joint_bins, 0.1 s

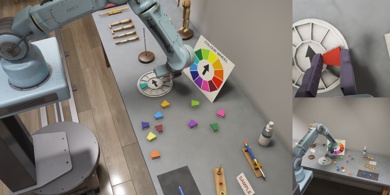R joints 9 65 -17 86 35 70 7, 595 -86 698, -4 53 -84, 100 8 0, 29. Torso joints 467. Camera 271 -939 1576, 16 64 -75, 95 -32 -7

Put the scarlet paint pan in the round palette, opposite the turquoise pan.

128 130 129 127 129 127 128 85 128
